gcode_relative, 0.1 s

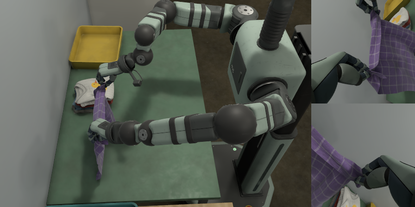R 609 -30 1066, 35 -1 -94, 94 -2 35, 0, tips 12 31 105, 18 41 105, 4 41 106, -10 38 102. L 612 201 1064, 35 0 -94, -65 72 -25, 0, tips 14 -37 103, 18 -47 106, 4 -43 104, -10 -40 102. Base. Camera 449 741 1920, -3 -62 -79, -100 5 -1

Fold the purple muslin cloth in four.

T1 G91 G1 X-8.3 Y0.8 Z-3.3 A0.1 B0.4 C0.1 S0.0
T2 G91 G1 X-8.1 Y0.9 Z-4.4 A0.0 B0.5 C-0.1 S0.0
